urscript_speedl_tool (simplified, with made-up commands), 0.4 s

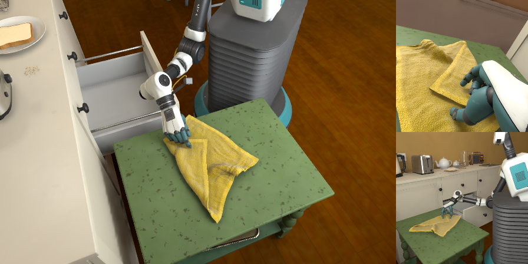R -34 823 590, 43 88 -18, 6 -22 -97, 30, tips 14 15 124, 15 77 125, 7 44 75, -10 40 66, -21 39 59. Camera 1383, 0 80 60, 100 0 0

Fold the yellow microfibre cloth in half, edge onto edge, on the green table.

speedl(in_tool([0.025, 0.008, -0.007, 0.05, -0.01, 0.00]), a=5)
rq_move(190)
set_thumb([0.004, 0.014, -0.001])
set_index([0.000, -0.013, -0.002])
set_middle([0.000, 0.000, -0.008])
set_ring([0.000, 0.001, -0.004])
set_little([-0.001, 0.002, -0.003])
